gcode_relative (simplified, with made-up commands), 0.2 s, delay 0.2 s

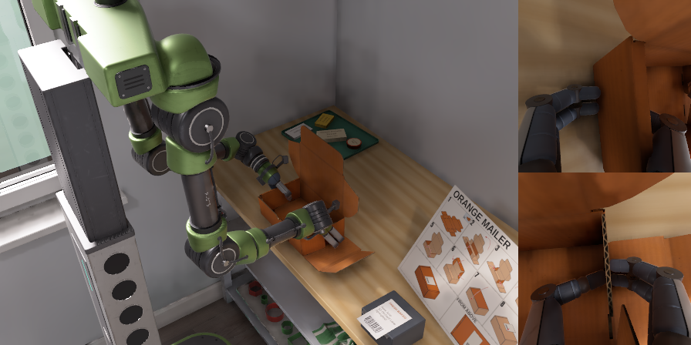R 527 -104 11, 51 0 -86, 2 -100 1, 1, tips 0 -5 123, 12 13 130, -12 13 131. L 517 123 15, 40 -41 -82, -16 -91 38, 11, tips 0 15 128, 12 -14 130, -12 -13 130. Base. Camera -288 -1188 1296, 37 70 -60, 86 -51 -6

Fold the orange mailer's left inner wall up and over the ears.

T1 G91 G1 X-0.7 Y-1.3 Z4.3 A0.0 B0.4 C0.0 S51.3
T1 M100 (thumb) 0.0 -11.6 2.2
T1 M100 (index) 0.0 7.1 0.5
T1 M100 (middle) 0.0 14.2 -1.2
T2 G91 G1 X0.0 Y0.0 Z0.0 A0.0 B0.0 C0.0 S0.0
T2 M100 (thumb) 0.0 1.1 0.8
T2 M100 (index) 0.0 -1.3 0.6
T2 M100 (middle) 0.0 -1.1 0.4
